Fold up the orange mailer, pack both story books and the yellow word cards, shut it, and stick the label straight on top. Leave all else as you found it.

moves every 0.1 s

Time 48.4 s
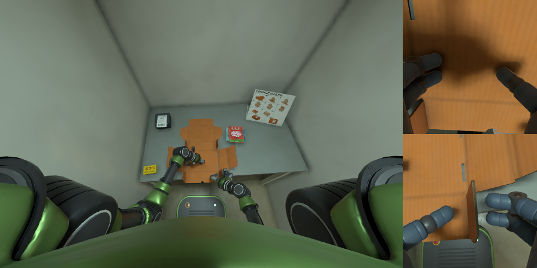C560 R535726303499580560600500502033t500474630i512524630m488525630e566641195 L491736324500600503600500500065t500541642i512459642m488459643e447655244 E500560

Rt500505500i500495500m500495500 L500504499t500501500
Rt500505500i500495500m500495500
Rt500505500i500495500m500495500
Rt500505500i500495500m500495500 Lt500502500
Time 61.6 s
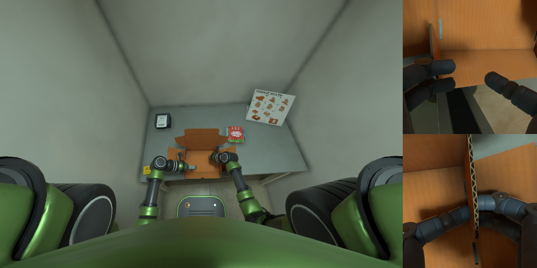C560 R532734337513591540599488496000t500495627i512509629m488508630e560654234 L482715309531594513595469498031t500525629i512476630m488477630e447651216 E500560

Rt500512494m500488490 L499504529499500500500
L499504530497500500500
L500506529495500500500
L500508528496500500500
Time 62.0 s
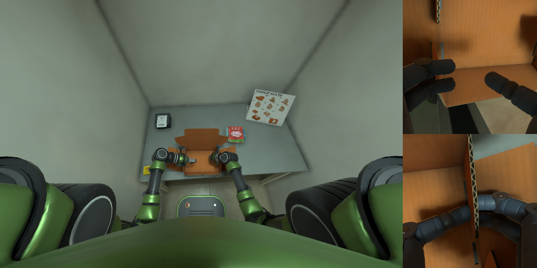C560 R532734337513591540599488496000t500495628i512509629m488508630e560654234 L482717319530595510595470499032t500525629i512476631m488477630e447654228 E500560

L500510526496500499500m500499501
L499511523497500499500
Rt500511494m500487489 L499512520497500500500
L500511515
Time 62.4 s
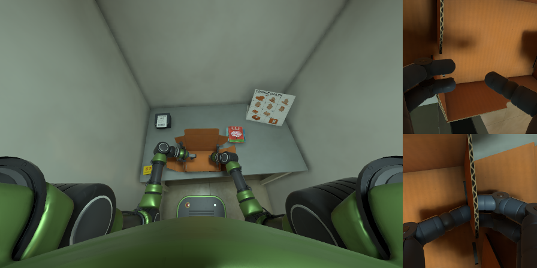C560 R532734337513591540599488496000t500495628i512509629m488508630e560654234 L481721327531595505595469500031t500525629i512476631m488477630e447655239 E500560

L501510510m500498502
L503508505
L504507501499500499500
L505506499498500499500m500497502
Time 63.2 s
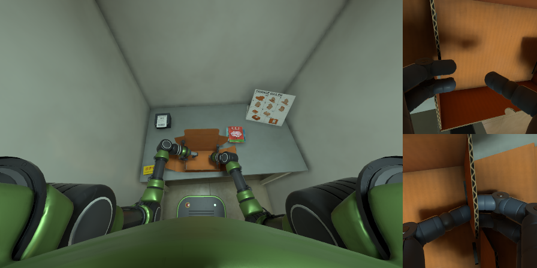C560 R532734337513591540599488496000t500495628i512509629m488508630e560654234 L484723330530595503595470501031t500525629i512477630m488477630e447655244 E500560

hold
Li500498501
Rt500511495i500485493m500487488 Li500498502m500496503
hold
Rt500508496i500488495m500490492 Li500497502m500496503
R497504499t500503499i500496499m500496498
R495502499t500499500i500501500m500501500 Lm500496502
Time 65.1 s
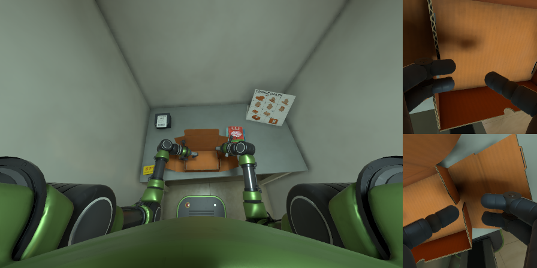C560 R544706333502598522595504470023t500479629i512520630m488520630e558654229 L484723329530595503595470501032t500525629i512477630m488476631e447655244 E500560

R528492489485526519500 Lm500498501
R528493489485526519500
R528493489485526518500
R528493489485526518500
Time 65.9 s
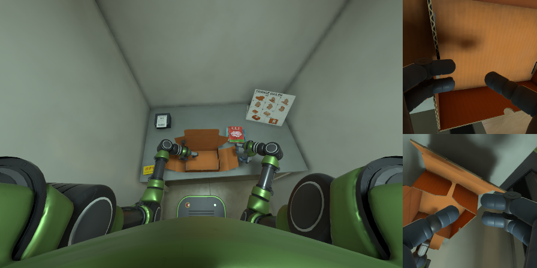C560 R563702325461592497551519416023t500479629i512520630m488520630e553654235 L484723329530595503595470501032t500525629i512476630m488476631e447655244 E500560

R530535495493510507500
R528548498
R520552499
R512545499
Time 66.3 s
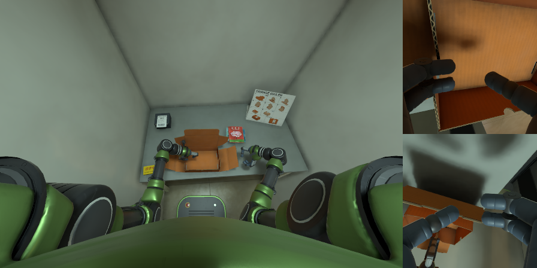C560 R572717324454589495542517411023t500479629i512520630m488520630e556655241 L484723329530595503595470501032t500525629i512476630m488476631e447655244 E500560

R505528499
R501513499
hold
hold
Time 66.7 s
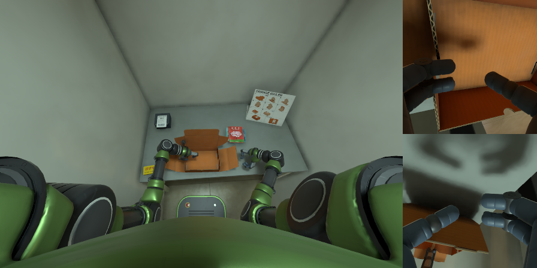C560 R574724324455589495542516411023t500479629i512520630m488520630e557655243 L484723329530595503595470501032t500525629i512476630m488476631e447655244 E500560

hold
R494501499500501500500t500495500i500504500m500504500
R488501499501500500500t500487501i500513501m500513501
R482494500510494502500t500484505i500515505m500515505
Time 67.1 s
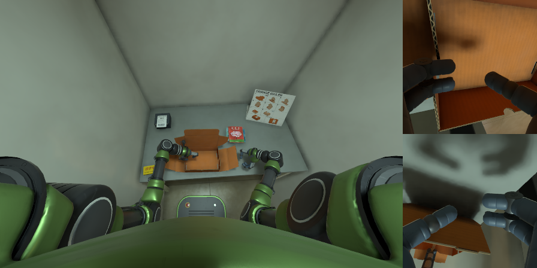C560 R572725323455589495542517411031t500475630i512523631m488524631e557655242 L484723329530595503595470501032t500525629i512476630m488476631e447655244 E500560

R479485502521486504500t500488505
R474480504531480506500
R468480506535477508500
R461483507536476508500
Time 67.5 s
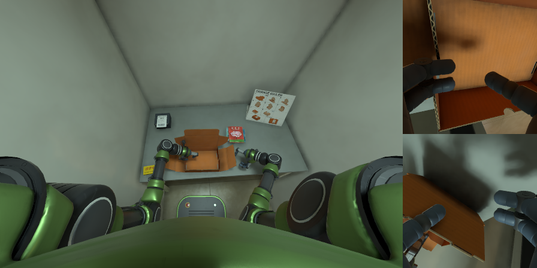C560 R563719325449585513557545431055t500463634i512535635m488535635e554655239 L484723329530595503595470501032t500525629i512476630m488476631e447655244 E500560

R456486508536476508500i500501500
R452490509533478508500
R451494508530480507500
R454499506527482507500
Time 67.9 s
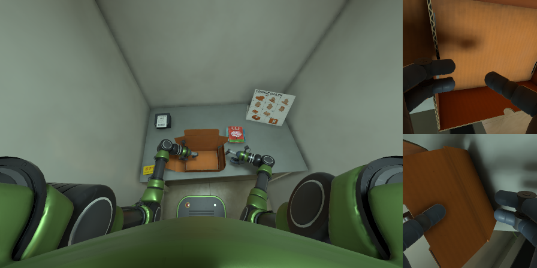C560 R547715329436571529566570473055t500463634i512536635m488535635e555655238 L484723329530595503595470501032t500525629i512476630m488476631e447655244 E500560

R459503503524484505500
R465507502517485500500 Li500496503
R471510501509487494500
R477512500503489488500
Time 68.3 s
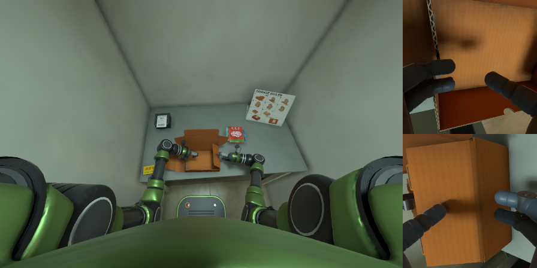C560 R533717330429563532567574502054t500464634i512536635m488535635e557655242 L484723329530595503595470501032t500525629i512476631m488476631e447655244 E500560

R482514497499492484500 Lm500497501
R487512496498493480500
R491510496498494479500t500499500 Li500496502
R494509498499495478500
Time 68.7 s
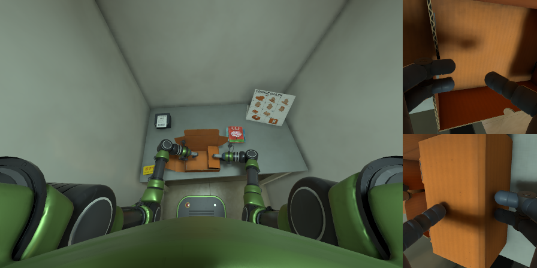C560 R529721329442578524581558508055t500463634i512536635m488535635e557655240 L484723329530595503595470501032t500525629i512476631m488476630e447655244 E500560

R496509499499497478500
R496509499500499478500t500499501
R496507500500501479500 Lm500498502
R497505500500501485500t500500501
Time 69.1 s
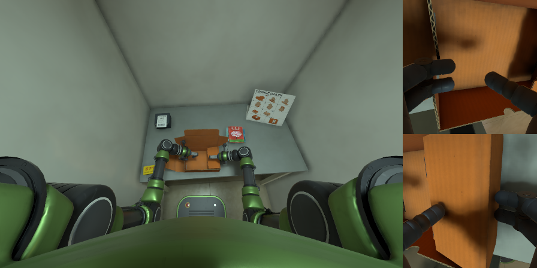C560 R528725329464591522593534509056t500462635i512536635m488535635e557655237 L484723329530595503595470501032t500525629i512476631m488476630e447655244 E500560

hold
hold
Rt500501500
Lm500498502
R500502500500501498500i500496495m500496495
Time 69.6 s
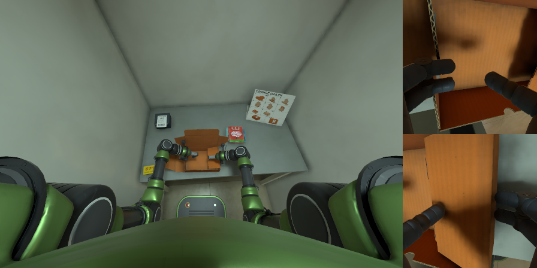C560 R528725329470593522595528509056t500462635i512536635m488535635e557655236 L484723329530595503595470501032t500525629i512476631m488476631e447655244 E500560

R499511501500503489500i500495495m500495495
R498520502501505479500i500495496
R499523502501506475500i500500499m500501500
R501520501501506478500t500506499i500499501m500499501
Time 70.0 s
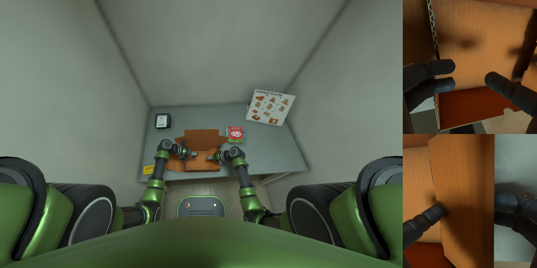C560 R528731330490597523600509504052t500463635i512531631m488532631e558655236 L484723329530595503595470501032t500525629i512476631m488477631e447655244 E500560

R503514501501504485500
R504508501501502492500t500505498i500497499m500497499 Li500497501
R505503500501500499500
R505500500500499504500t500502498m500498498
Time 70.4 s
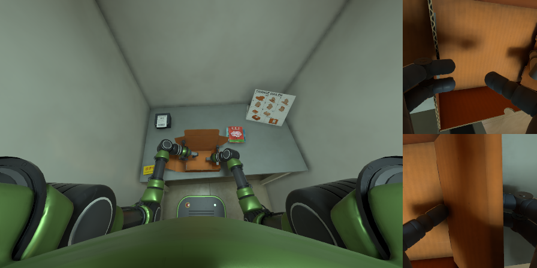C560 R530735331504597524600496501045t500467633i512530631m488530631e559655236 L484723329530595503595470501032t500525629i512476631m488477631e448655244 E500560

R505498499500498507500t500502497i500498499m500498499
R505497499500498508500
Rt500503498 Lm500497502
Rt500503498i500499500m500498500
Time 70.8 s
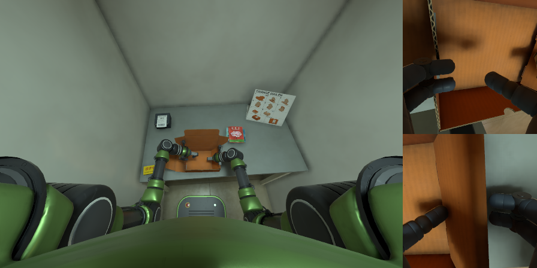C560 R531734330495597524600504503044t500467631i512528630m488528630e559655236 L484723329530595503595470501032t500525629i512476631m488477631e447655244 E500560

Ri500499500
L500500499500500500500m500496502
Rt500503498i500498500m500499500
Rt500504498m500499500
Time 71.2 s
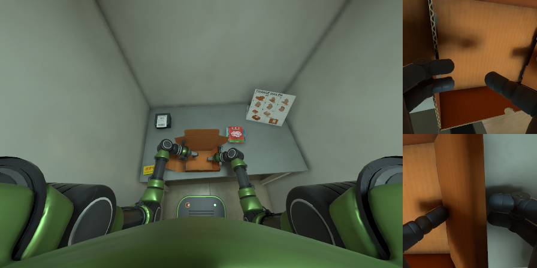C560 R531734330495597524600505503041t500468630i512527630m488527630e559655235 L484722329529596502596471501033t500525629i512475631m488475632e448655244 E500560

Rt500504498i500497500m500498500 Li500499501m500498500
Rt500504499m500498500 Lm500499500
Rm500498500 Lm500500499
Rm500498500 Li500500501m500501499
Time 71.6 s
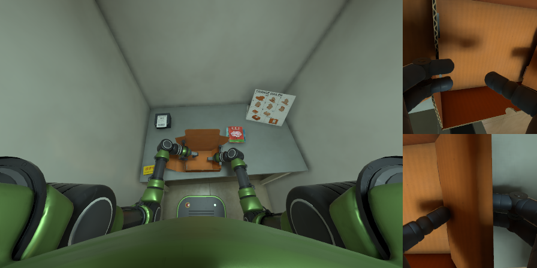C560 R531734330495597524600505503038t500470629i512525630m488525630e559655235 L484722329529596502596471501034t500525629i512475631m488474632e448655244 E500560

R501499499500500502500t500504499i500498500m500498500 L500503498500500498500
R502499499500499504500i500497500m500497500 L500505497500499498500m500501500
R503500500t500505498i500496499m500497499 L500506497500499498500i500499501m500501500
R505501500t500506498i500496499m500496499
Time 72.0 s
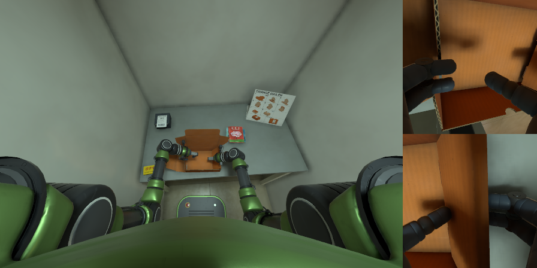C560 R531734330491597524600508504035t500472629i512523630m488523630e558655236 L484723330530595503595470501031t500525629i512477630m488476630e447655244 E500560

R505501500500500499500t500507498i500496499m500496499 Lm500500501
R504500500500501497500 Li500496502
R503499500501501495500t500506498i500497499m500497499 Lm500498502
R502499500501502493500t500506498i500497499m500497499
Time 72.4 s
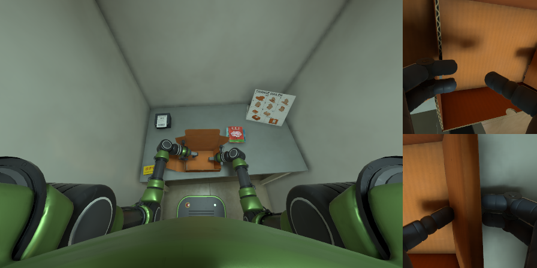C560 R533734330494597524600505503027t500475628i512520629m488520629e558655236 L484723330530595503595470501030t500525629i512478630m488478629e448655244 E500560

R501499500500501494500t500506498i500497499m500497499 Li500495502
Rt500507498i500497500m500497500 Lm500497503
Rt500507498i500496500m500496500 Li500494503m500496503
Ri500496499m500496499
